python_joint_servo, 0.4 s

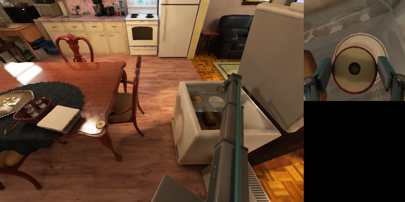R joints -3 89 247 247 6 -64 166, 1096 70 177, 41 11 -91, 26 -96 0, 70. Torso joints 532. Base. Camera 22 213 907, 58 36 -73, 54 -84 0
arm.servo_j([-0.047, 1.545, 0.247, 0.247, 0.103, -1.118, 2.897])
arm.gripper.move(0.070)
torso.move(0.532)
base.move(0.000, 0.000, 0.000)

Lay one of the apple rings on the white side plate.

arm.servo_j([-0.044, 1.527, 0.248, 0.248, 0.099, -1.104, 2.898])
arm.gripper.move(0.067)
